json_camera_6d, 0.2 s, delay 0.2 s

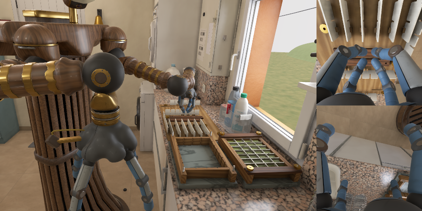R -120 200 515, -4 93 35, 45 -30 84, 195, tips 0 -110 179, 109 0 179, 0 109 179, -109 0 179. L 204 33 1558, -4 92 38, -64 27 -72, 22, tips 0 21 179, 20 0 179, 0 -21 179, -21 0 179. Base. Camera 697, 4 -93 -35
{"right": {"position": [-0.120, 0.200, 0.515], "rotation": [-0.891, -0.195, 0.410, 0.452, -0.298, 0.841], "gripper": 0.195, "thumb": [0.000, -0.110, 0.179], "index": [0.109, 0.000, 0.179], "middle": [0.000, 0.109, 0.179], "ring": [-0.109, 0.000, 0.179]}, "left": {"position": [0.204, 0.033, 1.558], "rotation": [0.769, 0.272, -0.579, -0.638, 0.269, -0.722], "gripper": 0.022, "thumb": [0.000, 0.021, 0.179], "index": [0.020, 0.000, 0.179], "middle": [0.000, -0.021, 0.179], "ring": [-0.021, 0.000, 0.179]}, "base": [0.000, 0.000, 0.000]}

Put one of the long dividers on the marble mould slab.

{"right": {"position": [-0.120, 0.200, 0.515], "rotation": [-0.891, -0.194, 0.410, 0.452, -0.297, 0.841], "gripper": 0.195, "thumb": [0.000, -0.110, 0.179], "index": [0.109, 0.000, 0.179], "middle": [0.000, 0.109, 0.179], "ring": [-0.109, 0.000, 0.179]}, "left": {"position": [0.203, -0.015, 1.661], "rotation": [0.763, 0.263, -0.591, -0.645, 0.250, -0.722], "gripper": 0.022, "thumb": [0.000, 0.021, 0.179], "index": [0.021, 0.000, 0.179], "middle": [0.000, -0.021, 0.179], "ring": [-0.021, 0.000, 0.179]}, "base": [0.000, 0.000, 0.000]}
